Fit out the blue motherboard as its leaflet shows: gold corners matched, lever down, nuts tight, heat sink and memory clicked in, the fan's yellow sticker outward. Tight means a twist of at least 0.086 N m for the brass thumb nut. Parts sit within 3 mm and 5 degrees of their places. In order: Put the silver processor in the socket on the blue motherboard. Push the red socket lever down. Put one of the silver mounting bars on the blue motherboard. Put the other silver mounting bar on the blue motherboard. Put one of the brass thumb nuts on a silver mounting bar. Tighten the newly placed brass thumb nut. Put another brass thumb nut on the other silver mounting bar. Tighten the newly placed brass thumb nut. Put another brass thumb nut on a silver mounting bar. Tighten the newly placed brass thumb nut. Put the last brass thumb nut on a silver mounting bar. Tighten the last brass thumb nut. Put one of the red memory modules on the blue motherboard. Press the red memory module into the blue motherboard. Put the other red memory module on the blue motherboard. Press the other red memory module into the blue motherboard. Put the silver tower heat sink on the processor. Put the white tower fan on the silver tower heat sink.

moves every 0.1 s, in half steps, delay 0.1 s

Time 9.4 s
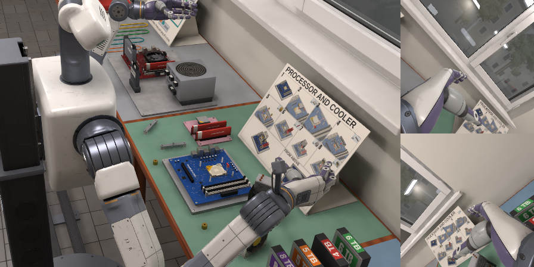C535 R580681493508509599600501492096t515488623i521606624m504606625r487607622l472604602e501742441 L503660668583500444444504417096t515512623i521394624m504394625r487393622l472396602e413736659

hold
R500496500 L500496500
R500486500e500486500 L500486500e500486500
R500472500e500470502 L500470500e500470498
R500458500e500458500 L500458500e500458500
R500448500e505452497 L500448500e501450506
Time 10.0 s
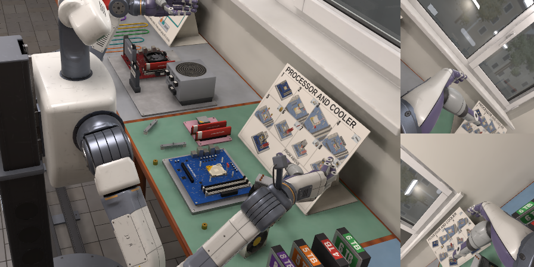C535 R580674493508509599600501492096t515488623i521606624m504606625r487607622l472604602e501736441 L503653668583500444444504417096t515512623i521394624m504394625r487393622l472396602e413730660

R500448500e505452495 L500448500e501450506
R500454500e500454498 L500454500e500454502
R500456500e500456500 L500456500e500456500
R500456500e500458500 L500456500e500458500
R500458500e500458500 L500458500e500458500
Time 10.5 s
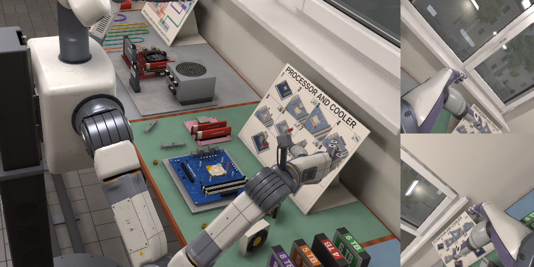C535 R580662493508509599600501492096t515488623i521606624m504606625r487607622l472604602e502724440 L503642668583500444444504417096t515512623i521394624m504394625r487393622l472396602e414717661

R500462500e498462501 L500462500e499462498
R500458500e500458500 L500458500e500458500
R500460500e500460500 L500460500e500460498
R500460500e500460500 L500460500e500460500
R500466500e498464501 L500464500e499464496
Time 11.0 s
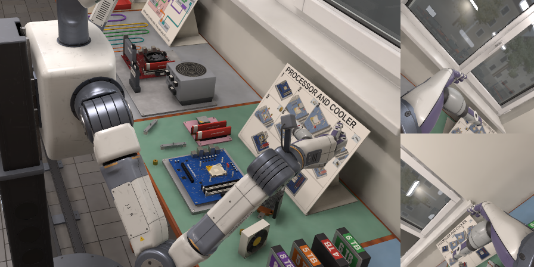C535 R580651493508509599600501492096t515488623i521606624m504606625r487607622l472604602e501713440 L503631668583500444444504417096t515512623i521394624m504394625r487393622l472396602e413707661

R500476500e493470504 L500474500e498472491
R500490500
hold
hold
hold
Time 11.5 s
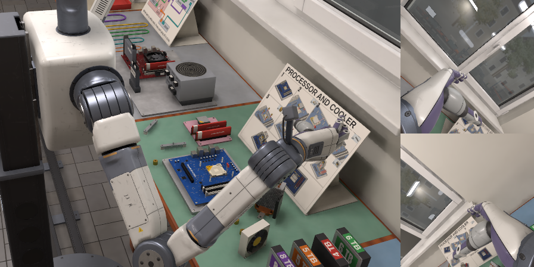C535 R580648493508509599600501492096t515488623i521606624m504606625r487607622l472604602e500710441 L503628668583500444444504417096t515512623i521394624m504394625r487393622l472396602e413703659

hold
hold
Li499500500m500508500r500503501
Li497500500m500530494r500525500l501510505
Li495500500m501553474r501555484l504540505
Li495500500m502551453r502559458l507562483
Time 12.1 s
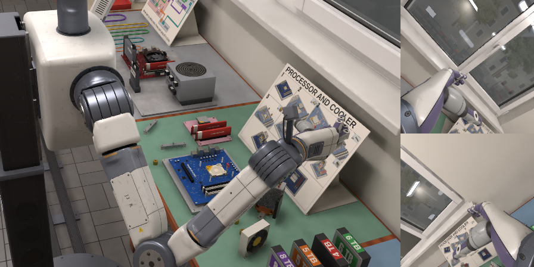C535 R580648493508509599600501492096t515488623i521606624m504606625r487607622l472604602e501710441 L503628668583500444444504417086t515512623i518395624m504427618r488422620l473411609e413703659

Lm502530457r502538446l506552457
Lr502512462l503524456
Ll500502474
Lm500500498r500499497l500499493
Lr500500499l501500498
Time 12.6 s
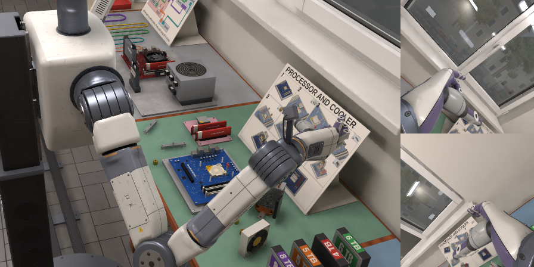C535 R580648493508509599600501492096t515488623i521606624m504606625r487607622l472604602e501710441 L503628668583500444444504417072t515512623i515395624m506456574r490460567l479461562e413703659

Ll501500498
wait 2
Ll500500499
hold
L500502500t500495502i500510502
L503510495504502507500t500488501i500517498
L509522488511506515500i500516497
L515532481515510522500t500489499i500513488
L520542478520510527500t500490494i500508489
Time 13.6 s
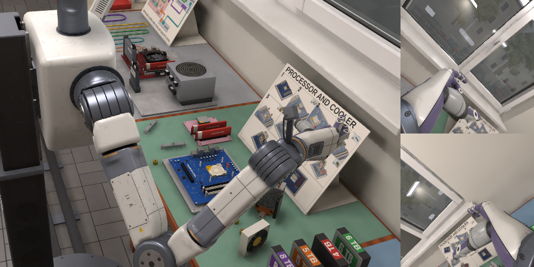C535 R580648493508509599600501492096t515488623i521606624m504606625r487607622l472604602e501710441 L504631667581508442441504419051t515501624i515413622m506456574r490460566l479461560e411700661

L520546476522512528500t500488487i500504492
L520548476522512528500t500489487i500501497
L520548474524512528500t501489498i501508497m500500499r500500499l500500499
L520548474524510528500t500502501i501502496m500500501r500500499l500499500
L520552474525512526500t500500496i500500498m500500501l500500501
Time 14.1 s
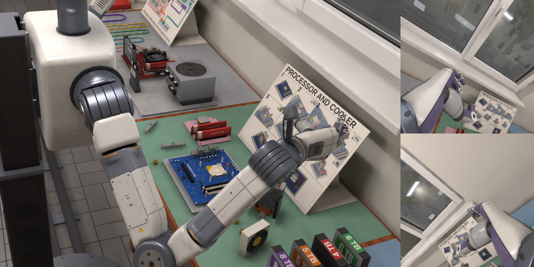C535 R580648493508509599600501492096t515488623i521606624m504606625r487607622l472604602e501710441 L510646659567543439431503427029t516484615i516424610m506456574r490460566l479461559e407691667

L520552474525512524500t500493495i501504500m500500499r500500499l500500499
L522554474525512524500t500500495i500499499m500500499r500500501l501500500
L522556474527510525500t500498501i501504498m500500499r499500500l500500499
L522558474527510525500t500504498i499496499m500500501r500500501l500500501
L521558472527510523500
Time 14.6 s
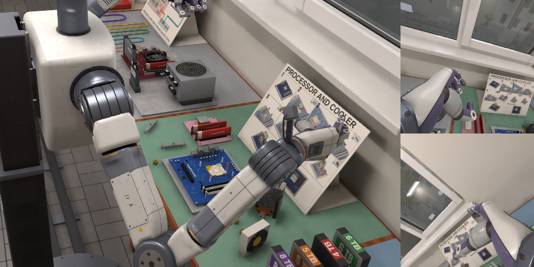C535 R580648493508509599600501492096t515488623i521606624m504606625r487607622l472604602e501710441 L515662653548570447424503436027t516483610i516425608m506456574r490460566l479461559e407681672

L521560472527512523500
L521564472527512523500
L523566473528512521500
L523570471528512521500
L521574470528510521500
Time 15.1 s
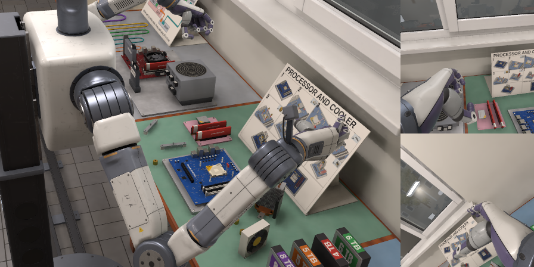C535 R580648494508510599600501492096t515488623i521606624m504606625r487607622l472604602e501710441 L520680646527589463417502445031t516485608i516421608m506456575r490460566l479461560e417680673

L521580470530510521500
L521584470530512519500
L522590468531512518500
L521596470531510518500
L519602472529510515500
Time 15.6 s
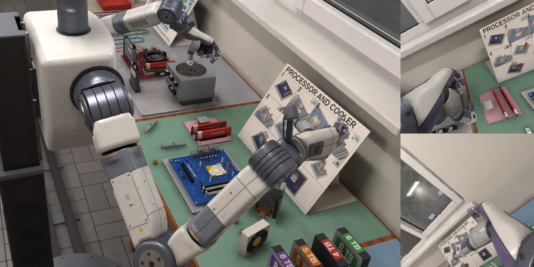C535 R580648493508510599600501492096t515488623i521606624m504606625r487607622l472604602e501710441 L524700640509598484412501453031t516485608i516421608m506456575r490460566l479461560e430688669

L518604475525510514500
L515606479524508512500
L510606482519506508500
L508604485513506505500
L504588491509504504500
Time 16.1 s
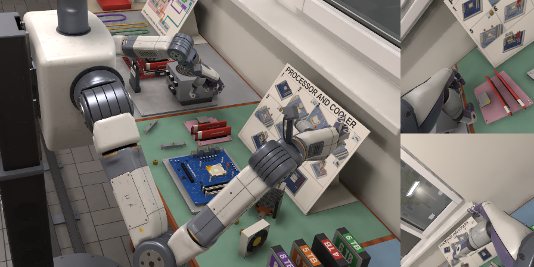C535 R581648493508510599600501492096t515488623i521606624m504606625r487607622l472604602e501710441 L528728635498600505408500460031t516485608i516421608m506456575r490460566l479461560e435698662

L503568497
L500536498
hold
L500500500
hold
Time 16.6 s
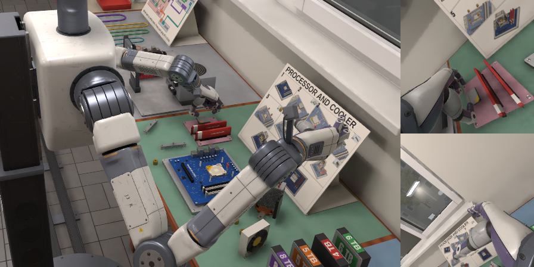C535 R580648493508509599600501492096t515488623i521606624m504606625r487607622l472604602e501710441 L528740634496600508408500461031t516485608i516421608m506456575r490460566l479461560e434701660

hold
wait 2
L496514501
L492530500
L494536499
L498528500
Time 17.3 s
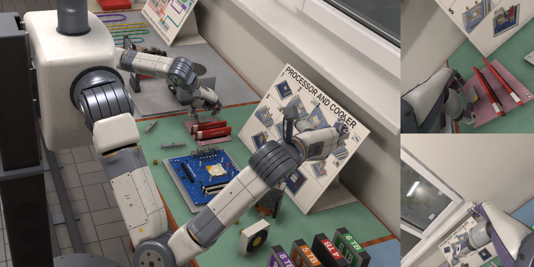C535 R580648493508509599600501492096t515488623i521606624m504606625r487607622l472604602e501710441 L527744634496600508408500461031t516485608i516421608m506456575r490460566l479461560e432702660

L500516500
hold
hold
hold
Lt501495499i501505500
hold
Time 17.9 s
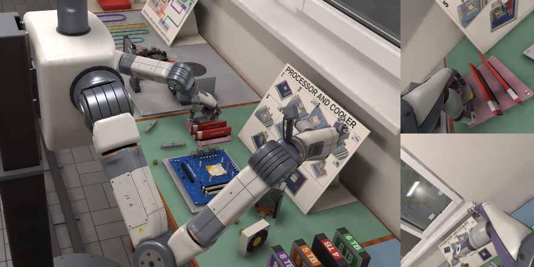C535 R580648493508509599600501492096t515488623i521606624m504606625r487607622l472604602e501710441 L527747634496600508408500461030t516484608i516422608m506456575r490460566l479461560e432703659

Lt500496499
Lt500496499i500505499
hold
Lt500497500
Lt500501500m500500499
Lt500499500i501504499m500500497r500500498l500500498
Lt500498499r500500497l501500497
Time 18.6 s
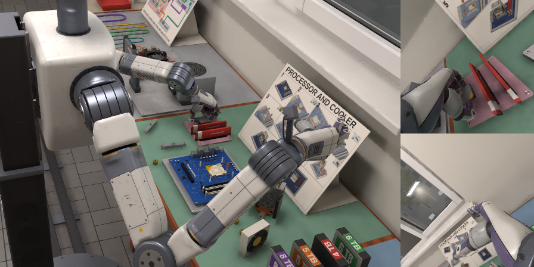C535 R580648493508509599600501492096t515488623i521606624m504606625r487607622l472604602e501710441 L527747634497600508408500461022t516480606i517429607m506456573r490460566l478461559e432703659

Lt500496499i500504499m500500497
Lm500500497r500500497l501499497
Lm500500497r500500497
Li501505499m500500497r500500497l500500498
L500498500m500500497r500500497l500500498
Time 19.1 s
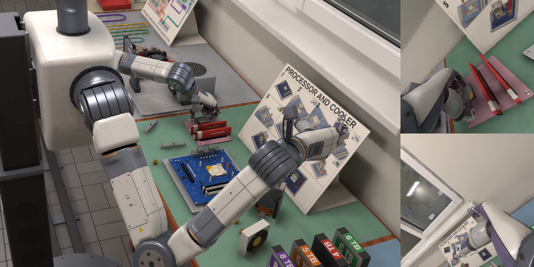C535 R580648493508509599600501492096t515488623i521606624m504606625r487607622l472604602e501710441 L527747634497600508408500461021t516479607i517429608m506456569r490460561l479460555e432703659

L500492500
L500488500m500500497r500499498l500499498
L500484500e504490507
L500482500
L502476500m500499499r499499499l500499499
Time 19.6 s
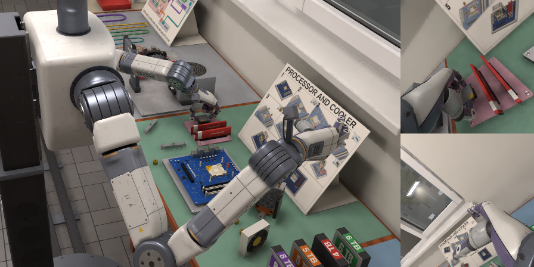C535 R580648493508509599600501492096t515488623i521606624m504606625r487607622l472604602e501710441 L527744634497600508408500461021t517479607i517429608m506456565r491459558l479459553e432702660

L500476500
hold
hold
hold
hold
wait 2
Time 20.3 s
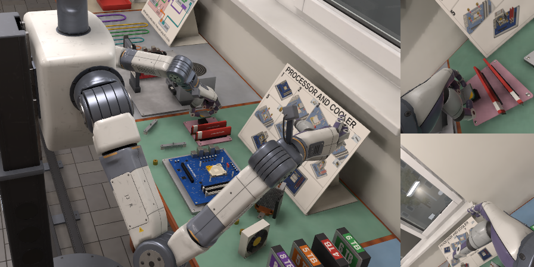C535 R580648493508509599600501492096t515488623i521606624m504606625r487607622l472604602e501710441 L527741634496600508408500461022t517479607i517429608m506455564r490459558l478458552e433701661

hold
L503486486500508500500
L505474470500520498500
L507472454499528498500
L506478448498534500500
L505484442498536500500
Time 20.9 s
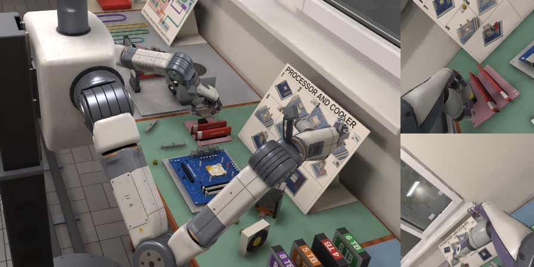C535 R580648493508509599600501492096t515488623i521606624m504606625r487607622l472604602e501710441 L528736626499600508402500479022t517479607i517429608m506455564r490459558l478458552e435700661

L507488442498536500500
L507492442496536499500
L507494444496538499500
L507496444496538499500
L507496444496536499500
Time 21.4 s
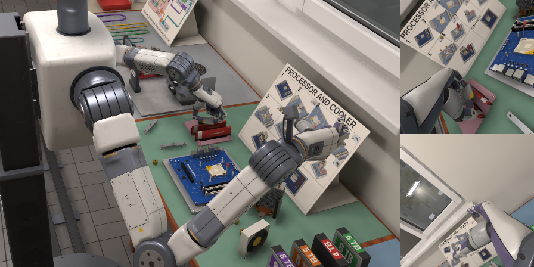C535 R580648493508509599600501492096t515488623i521606624m504606625r487607622l472604602e501710441 L530734611502600506401501512022t517479607i517429608m506455564r490459558l478458552e440700660

L507496444496536499500e523494497
L507498442498538500500
L507500444498538500500
L507500444496536499500
L507500444496536499500
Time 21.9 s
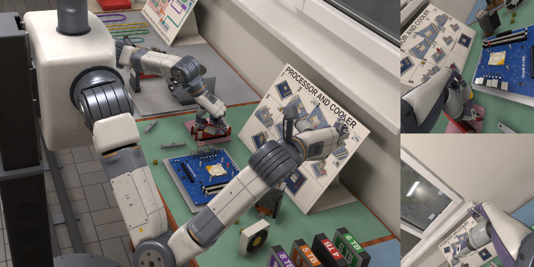C535 R580648493508509599600501492096t515488623i521606624m504606625r487607622l472604602e501710441 L532733594504600502412502547022t517479607i517429608m506455564r490459558l478458552e447699658

L507502442498536500500
L507502442498536501500
L507504444498536501500
L509504445496536501500
L507506442496538501500
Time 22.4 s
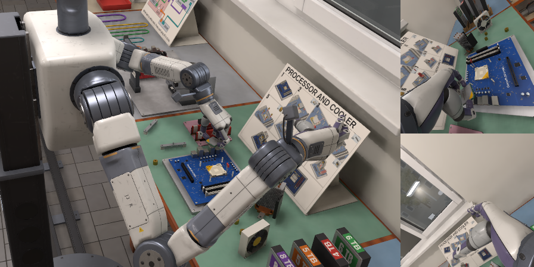C535 R580648493508509599600501492096t515488623i521606624m504606625r487607622l472604602e501710441 L534734581503600499430503571022t517479607i517429608m506455564r490459558l478458552e457699653

L507508444498538500500
L507512444498536500500
L509516445498534501500
L507522446498534501500
L505530462498526501500
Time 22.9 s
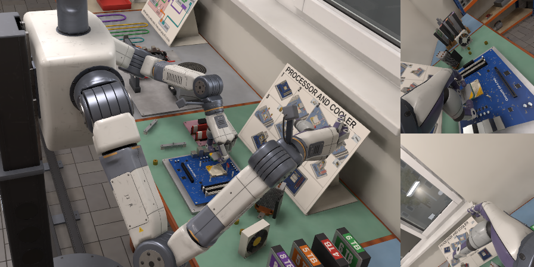C535 R581648493508509599600501492096t515488623i521606624m504606625r487607622l472604602e501710441 L536739564501600496460504591022t517479607i517429608m506455564r490459558l478458552e467700645

L503532480500514502500
L502522492500504500500
hold
Lt501498499m500500501r500499500
Lt501497499
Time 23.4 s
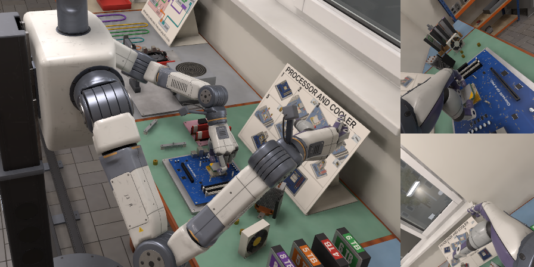C535 R580648493508509599600501492096t515488623i521606624m504606625r487607622l472604602e501710441 L536742563501600496463504593021t517479607i517429608m506455564r490458558l478458552e469701642

hold
hold
hold
L500504500503500497500
L500506502504500493500
L500508502504500493500t499498499i500504498
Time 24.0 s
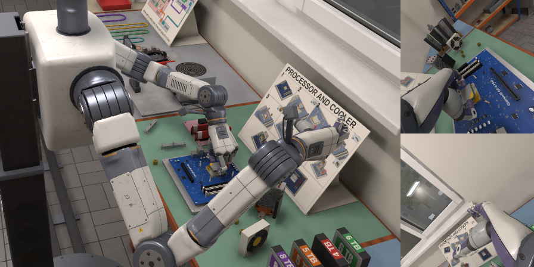C535 R580648493508509599600501492096t515488623i521606624m504606625r487607622l472604602e501710441 L536743563503600497463504593021t518479607i517429608m506456565r490458558l478458552e468701642

L500510502l500501501
L500510500502500499500
L500510500m500500501
hold
hold
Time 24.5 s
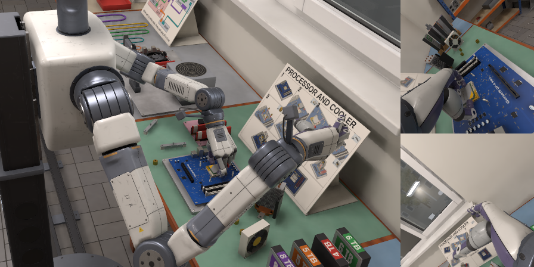C535 R580648493508509599600501492096t515488623i521606624m504606625r487607622l472604602e501710441 L537745563506600499463503593021t517479607i517429608m506455565r490458558l478459553e467702642

hold
Lt500497499i501505498
Lm500500499
hold
Ll501499499
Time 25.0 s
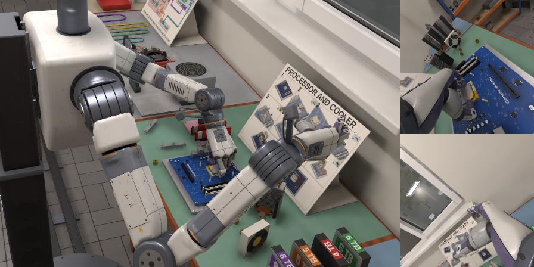C535 R580648493508509599600501492096t515488623i521606624m504606625r487607622l472604602e501710441 L536745563506600499463503593021t517479607i517429608m506455565r490458558l478459552e467702642

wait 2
L500502500t500499499i501503499
Lt499500500i500501500l500501501
Lt500502500i500498500
Lt499505500i499495500
Lt499506501i499493500m500501502r500500502l500500502
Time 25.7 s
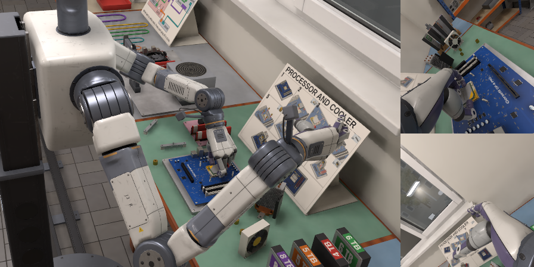C535 R580648493508509599600501492096t515488623i521606624m504606625r487607622l472604602e501710441 L536745563506600499463503593024t517480606i517427608m506455565r490458558l478459553e467702642

Lt498506501i499493500m500501505
Lt499505501m500501507r500503504l500500502
Li500499500m500500506r500502505l500500502
Lt500502500i500501500m500500504r500502505
Lt500498500m500500503r500500504l500500502
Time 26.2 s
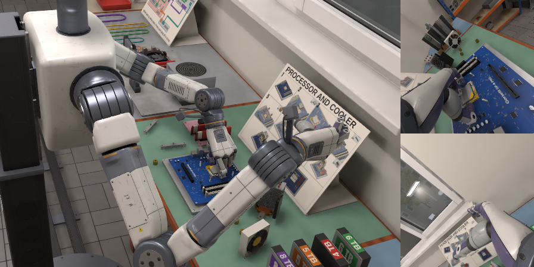C535 R580648494508509599600501492096t515488623i521606624m504606625r487607622l472604602e501710441 L536745563506600499463503593033t515486608i516421608m506457572r490460563l478459556e467702642

L500492498r500500505
L500478498r500499505l500500502
L500458498
L500442500m500499501l501501502
L500438500
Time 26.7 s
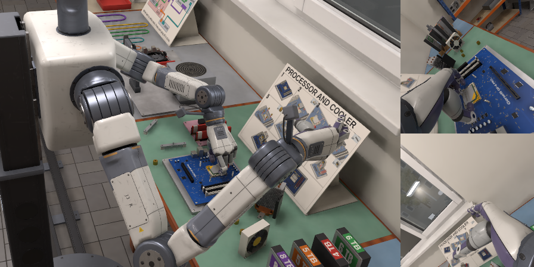C535 R580648493508509599600501492096t515488623i521606624m504606625r487607622l472604602e501710441 L536738563506600499463503593030t515484607i516422608m506457575r490460569l478460558e469700643

L500442500r500500498l501501501
L500460500m500500499
L500480500r500500498
Lr500500498
hold
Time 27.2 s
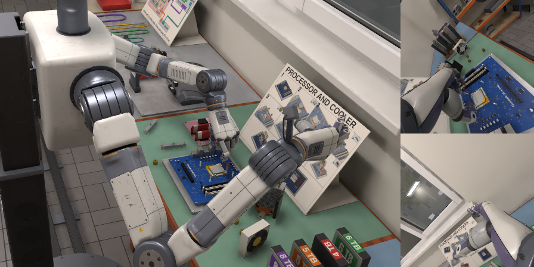C535 R580648493508509599600501492096t515488623i521606624m504606625r487607622l472604602e501710441 L536729563506600499463503593030t515484607i516422608m506456574r490460567l479461559e471696644

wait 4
Lt505498501i500497501m500500501
Lt528484503i500482506m499501515r500501505l500500501
Lt547464496i502457503m498471546r499493532l499500516
Lt548445482i506449495m498419544r494453553l493479540
Lt525437469i508457485m499398513r494408534l483436537
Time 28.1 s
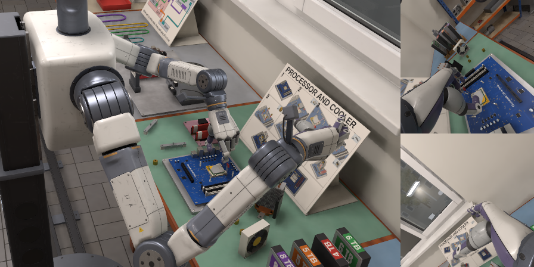C535 R580648493508509599600501492096t515488623i521606624m504606625r487607622l472604602e501710441 L536729563506600499463503593029t553462609i516390614m505445609r489459587l478462569e471696644

Lt495445469i509479487m500424485r494409501l481422511
Lt486467480i506492492l487443489
Lt489487493i502501501m500494495l497479487
Lt496505505i494522518m500521513r500505504l500497497
Lt492522513i490555529m500569515r502544517l502517509
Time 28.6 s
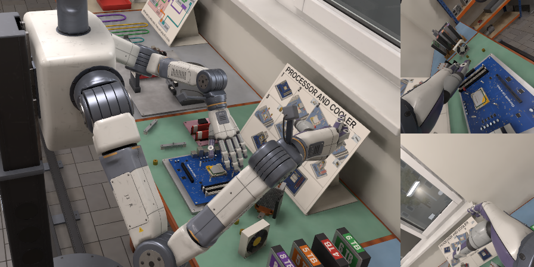C535 R580648493508509599600501492096t515488623i521606624m504606625r487607622l472604602e501710441 L536729563506600499463503593027t561399575i526360601m504353608r483361603l460383591e471696644

Lt481536512i493580522m501596482r505586498l510558508
Lt470544501i497569507m502576454r506585461l516574480
Lt472535493i501540497m502534455r505550451l514555462
Lt482521495i501514497r502514468
Lt491510496i500504499m500501493
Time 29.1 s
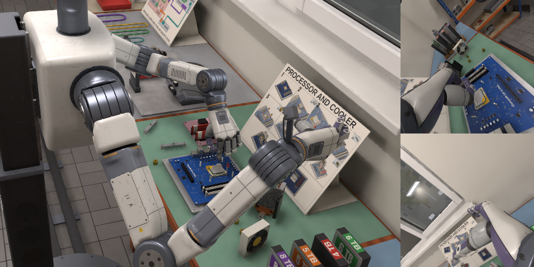C535 R580648493508509599600501492096t515488623i521606624m504606625r487607622l472604602e501710441 L536729563506600499463503593000t527453585i517449625m506456577r490460572l477461567e471696644

Lt495502497i500503499r500500494l501501494
L502494500499496498500t497502498l500500495
L504484499499488494500t499501498e496494509
L505480497499478487500t499501498
L505482495500472484500
